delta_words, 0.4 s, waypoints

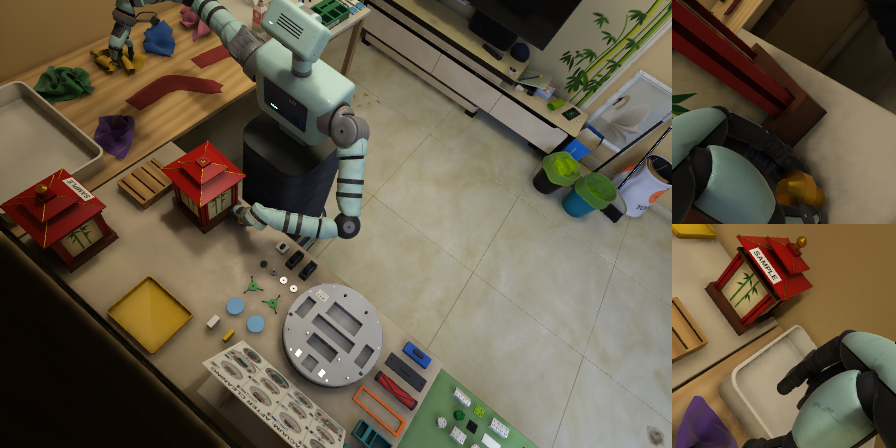R -474 970 1079, 0 100 0, -43 0 -90, 27, tips 13 12 104, 13 67 105, 5 37 62. L -64 1295 726, 1 100 1, 75 0 -66, 22, tips 13 -20 104, 20 -54 105, 6 -54 105. Base. Camera 1320, 19 85 50, 98 -22 0

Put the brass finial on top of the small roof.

R right 0 open 1t500500500i500500500m499500500 L up 4 close 16t501485496i499508498m500507497 B500500500
